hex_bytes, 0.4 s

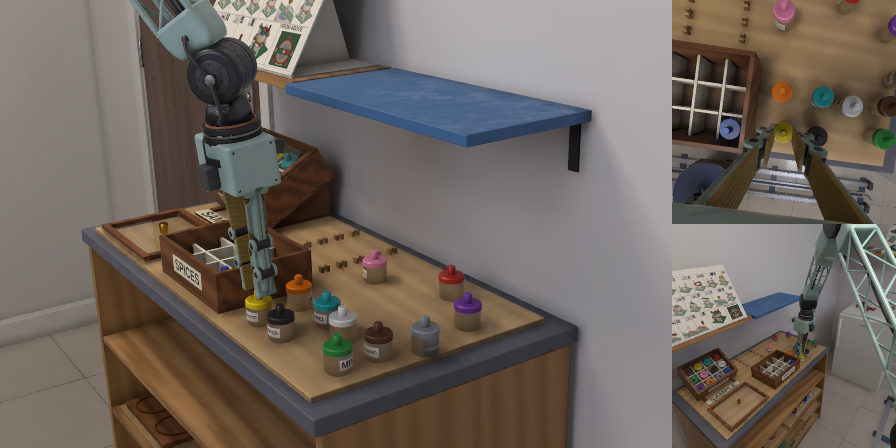R -146 571 1408, 8 99 6, 54 0 -84, 33. Base. Camera 1480, -1 33 95, 100 4 0

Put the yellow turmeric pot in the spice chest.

7F9802853800800800FFF800800800
